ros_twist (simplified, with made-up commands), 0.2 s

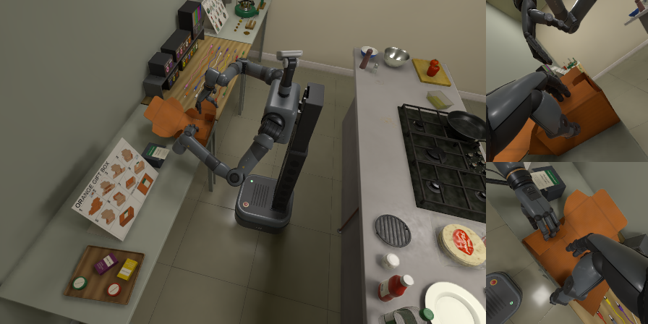R 471 -2 1070, -36 -11 -93, 89 27 -37, 93, tips 17 -2 124, 29 106 123, 6 107 125, -18 107 121. L 527 123 936, 2 -54 -84, -4 84 -54, 57, tips 17 -10 123, 27 -83 124, 6 -85 124, -16 -83 121. Base. Camera 59 1212 2161, 8 -62 -78, -97 -22 7

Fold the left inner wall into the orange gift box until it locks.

right_twist: {linear: {x: 0.094, y: 0.011, z: 0.105}, angular: {x: 0.05, y: -0.13, z: 0.00}}
right_gripper: {position: 0.093}
right_thumb: {thumb_x: 0.000, thumb_y: 0.000, thumb_z: 0.000}
right_index: {index_x: 0.000, index_y: 0.000, index_z: 0.000}
right_middle: {middle_x: 0.000, middle_y: 0.000, middle_z: 0.000}
right_ring: {ring_x: 0.000, ring_y: 0.000, ring_z: 0.000}
left_twist: {linear: {x: 0.000, y: 0.000, z: 0.000}, angular: {x: 0.00, y: 0.00, z: 0.00}}
left_gripper: {position: 0.056}
left_thumb: {thumb_x: 0.000, thumb_y: 0.000, thumb_z: 0.000}
left_index: {index_x: 0.000, index_y: 0.000, index_z: 0.000}
left_middle: {middle_x: 0.000, middle_y: 0.006, middle_z: -0.003}
left_ring: {ring_x: 0.000, ring_y: 0.000, ring_z: 0.000}
cmd_vel: {linear: {x: 0.000, y: 0.000}, angular: {z: 0.00}}
